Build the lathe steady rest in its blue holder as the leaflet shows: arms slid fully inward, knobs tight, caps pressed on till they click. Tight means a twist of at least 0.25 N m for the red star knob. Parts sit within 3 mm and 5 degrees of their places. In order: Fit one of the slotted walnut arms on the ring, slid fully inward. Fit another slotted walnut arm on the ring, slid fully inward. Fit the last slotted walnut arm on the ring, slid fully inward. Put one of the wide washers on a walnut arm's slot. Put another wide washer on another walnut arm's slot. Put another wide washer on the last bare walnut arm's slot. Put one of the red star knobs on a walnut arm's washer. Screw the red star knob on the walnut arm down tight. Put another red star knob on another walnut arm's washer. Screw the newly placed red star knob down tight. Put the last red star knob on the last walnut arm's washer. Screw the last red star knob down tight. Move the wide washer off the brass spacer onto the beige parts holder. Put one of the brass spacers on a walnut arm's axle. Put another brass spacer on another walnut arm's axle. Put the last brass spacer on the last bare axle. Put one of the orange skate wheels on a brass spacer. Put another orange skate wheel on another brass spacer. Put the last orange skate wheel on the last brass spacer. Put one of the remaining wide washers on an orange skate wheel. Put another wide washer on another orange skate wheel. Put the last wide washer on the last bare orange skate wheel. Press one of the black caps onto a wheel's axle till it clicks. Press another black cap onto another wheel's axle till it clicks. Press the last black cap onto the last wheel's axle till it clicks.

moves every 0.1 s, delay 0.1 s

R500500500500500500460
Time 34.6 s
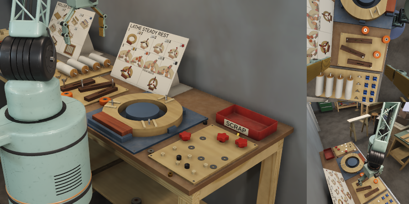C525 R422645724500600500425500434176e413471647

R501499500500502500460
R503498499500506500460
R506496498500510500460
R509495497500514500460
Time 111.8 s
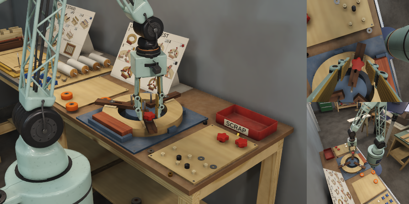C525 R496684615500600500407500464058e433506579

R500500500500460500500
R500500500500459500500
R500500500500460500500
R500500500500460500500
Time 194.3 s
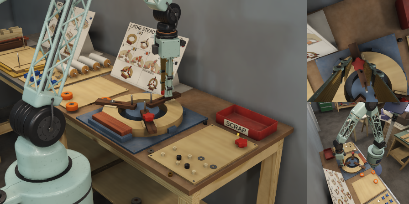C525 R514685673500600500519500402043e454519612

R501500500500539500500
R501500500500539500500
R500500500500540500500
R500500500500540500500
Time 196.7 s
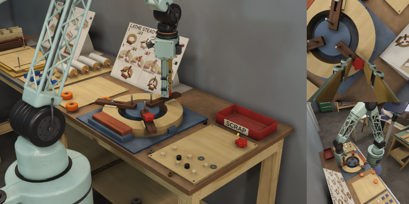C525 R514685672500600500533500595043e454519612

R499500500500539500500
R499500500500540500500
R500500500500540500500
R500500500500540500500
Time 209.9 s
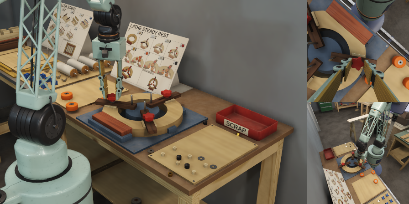C525 R456684661500600500406500535043e421507596

R501500500500540500500
R501500500500539500500
R501500500500539500500
R501500500500539500500
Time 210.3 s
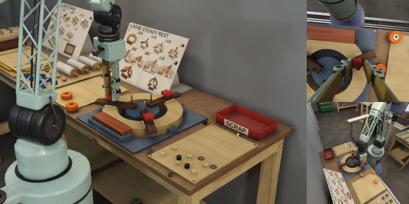C525 R456684661500600500449500586043e421507596

R501500500500539500500
R501500500500539500500
R501500499500539500500
R501500499500540500500
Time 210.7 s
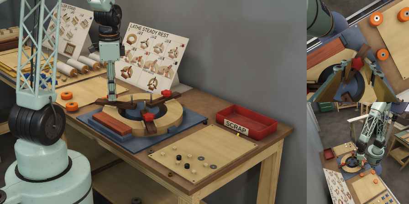C525 R456684661500600500507500600043e421507596

R501500499500541500500
R501500499500540500500
R501500499500540500500
R501500499500539500500
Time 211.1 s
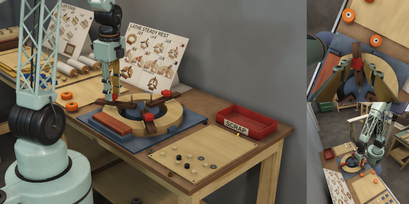C525 R456684661500600500564500577043e422507596

R500500499500539500500
R500500499500539500500
R500500499500539500500
R500500499500539500500
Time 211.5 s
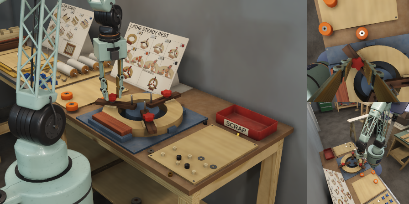C525 R456684660500600500594500534043e422507596

R500500499500539500500
R500501499500538500515
R500500499500526500500
R500500500500510500500
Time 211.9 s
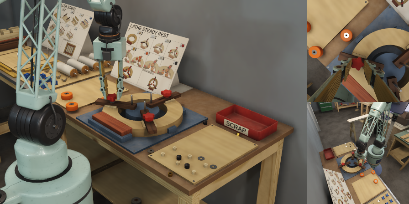C525 R456684660500600500597500475047e421507595

hold
R500501500500498500500
R500500500500485500500
R500500500500469500500
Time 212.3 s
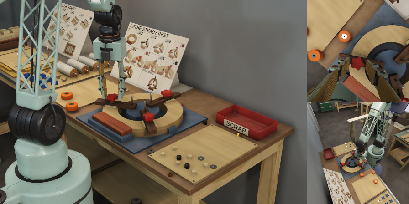C525 R456684660500600500597500477058e422507596

R500500500500461500500
R500500500500460500500
R500500500500460500500
R499500500500460500500
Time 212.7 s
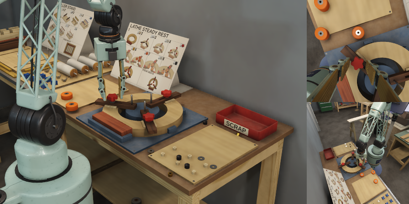C525 R456684660500600500591500542058e422507596

R500500500500460500500
R500500501500459500500
R500500501500460500500
R500500500500460500500
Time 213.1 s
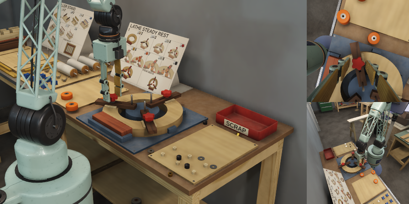C525 R456684660500600500549500587058e421507596

R500500500500460500500
R500500500500459500500
R500500500500460500500
R500500500500460500500
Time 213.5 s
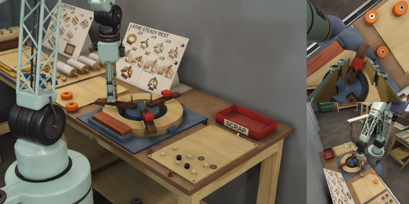C525 R456684660500600500497500600058e421507596

R500500500500460500500
R500500500500460500500
R500500500500460500500
R500500500500460500500
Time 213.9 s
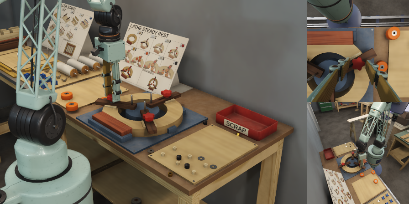C525 R456684660500600500433500575058e422507596

R499500500500460500500
R500500500500460500500
R500500500500460500500
R500500501500459500500
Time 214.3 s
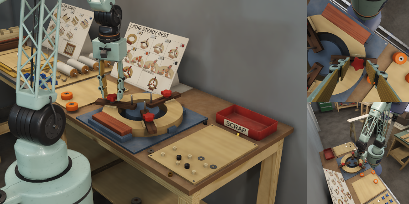C525 R456684660500600500404500529058e422507596

R500500501500459500500
R500500500500460500500
R500500500500460500500
R500500500500460499500
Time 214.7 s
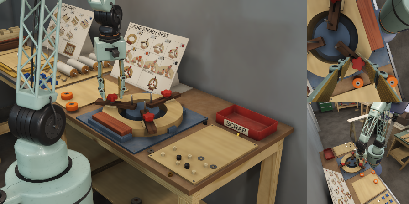C525 R456684661500600500408500461058e422507596

R500500500500460500500
R499500500500460500500
R500500500500460500500
R500500500500460500500
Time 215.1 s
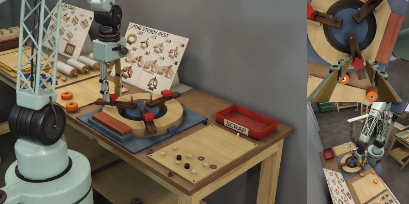C525 R456684661500600500448500414058e421507596

R500500500500460500500
R500500500500460500500
R500500500500460500500
R500500500500459500500
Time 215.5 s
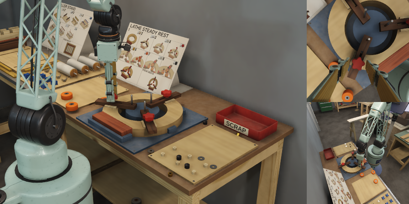C525 R456684661500600500507500400058e421507596

R499500500500459500500
R500500500500460500500
R500500501500468500500
R500500500500484500500
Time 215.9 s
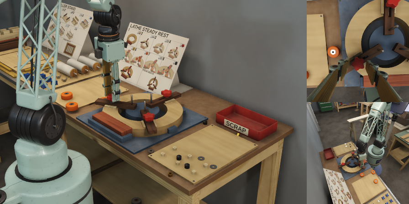C525 R456684661500600500557500418058e421507596

hold
hold
hold
R500500500500500500475
hold
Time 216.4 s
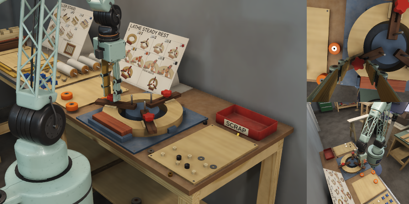C525 R456684661500600500564500423058e421507596

hold
hold
hold
hold
